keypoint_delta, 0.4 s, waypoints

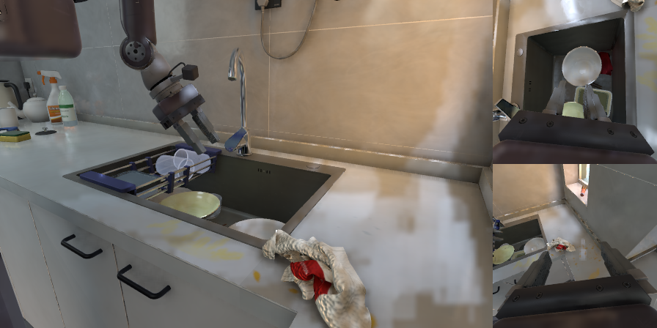R -54 -53 85, 71 50 50, 62 -10 -78, 94. L -91 160 611, 56 83 -4, -61 38 -70, 34. Camera 1097, 0 33 95, 100 1 0

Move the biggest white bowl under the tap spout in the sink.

R500500500500500500500500500 L538651500448512482478518442
